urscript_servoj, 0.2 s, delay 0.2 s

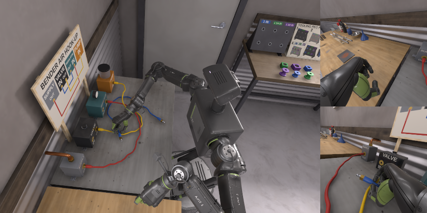R joints 72 55 -87 113 -145 24 -105, 515 -79 905, 17 56 -81, 89 26 37, 1, tips 17 35 106, 18 58 107, 6 43 69, -9 41 61, -21 40 55. L joints 95 80 -70 136 67 -91 105, 419 305 1052, 31 -31 -90, -71 -70 0, 12, tips 17 -27 107, 17 -66 108, 6 -44 74, -10 -40 66, -22 -39 60. Torso joints 361. Base. Camera 459 551 1911, -17 -62 -76, -98 15 9
servoj([1.2486, 0.9585, -1.5183, 1.9800, -2.5258, 0.4237, -1.8325]) # right
rq_move(253) # right
set_thumb([0.017, 0.035, 0.106]) # right
set_index([0.018, 0.058, 0.107]) # right
set_middle([0.006, 0.043, 0.069]) # right
set_ring([-0.009, 0.041, 0.061]) # right
set_little([-0.021, 0.040, 0.055]) # right
servoj([1.6526, 1.3974, -1.2146, 2.3692, 1.1717, -1.5836, 1.8357]) # left
rq_move(222) # left
set_thumb([0.017, -0.027, 0.107]) # left
set_index([0.017, -0.066, 0.108]) # left
set_middle([0.006, -0.044, 0.074]) # left
set_ring([-0.010, -0.040, 0.066]) # left
set_little([-0.022, -0.039, 0.060]) # left
set_torso([0.361])
set_base([0.000, 0.000, 0.0000])

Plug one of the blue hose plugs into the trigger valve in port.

servoj([1.0459, 0.9570, -1.3438, 1.9990, -2.7632, 0.4044, -1.7738]) # right
rq_move(239) # right
set_thumb([0.018, 0.032, 0.106]) # right
set_index([0.017, 0.062, 0.107]) # right
set_middle([0.006, 0.043, 0.073]) # right
set_ring([-0.009, 0.040, 0.066]) # right
set_little([-0.021, 0.039, 0.060]) # right
servoj([1.6506, 1.3986, -1.2161, 2.3707, 1.1692, -1.5814, 1.8369]) # left
rq_move(221) # left
set_index([0.017, -0.066, 0.107]) # left
set_ring([-0.010, -0.040, 0.065]) # left
set_little([-0.021, -0.039, 0.059]) # left
set_torso([0.362])
set_base([0.000, 0.000, -0.0005])
